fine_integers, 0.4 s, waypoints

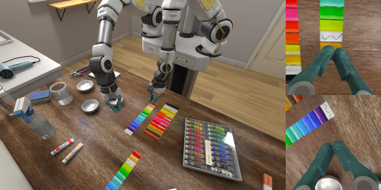R 559 0 100, 9 34 -94, 97 -25 0, 0. L 375 60 38, 35 -6 -94, -17 -99 0, 0. Camera 790 324 552, -56 -44 -70, -62 79 0
55879,24,9972,-22873,-17678,-4171,0,37511,5961,3810,30465,-2561,5571,0

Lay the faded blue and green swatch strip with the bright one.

55926,140,9980,-22876,-17682,-4167,0,37474,6063,1370,30466,-2563,5570,0
